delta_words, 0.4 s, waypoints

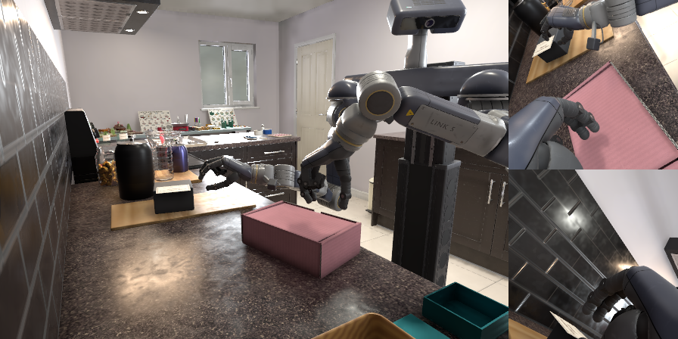R -149 239 930, -87 48 -5, -48 -87 -4, 25, tips 15 27 125, 24 67 125, 6 67 126, -10 40 66, -21 39 60. L 147 210 642, 3 100 -3, 68 -4 -73, 63, tips 15 -8 124, 24 -86 125, 6 -86 125, -10 -41 66, -22 -39 60. Base. Camera 350, 0 22 98, 100 2 0

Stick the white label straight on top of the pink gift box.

R left 6 down 1 away 2 tipnear 1 cw 2 tipleft 1 open 1t500500500i500500500m500500500r500500500l500500499 L right 0 tipaway 0 open 1t500500500i500500500m500500500r500500499l500500500 B500500500
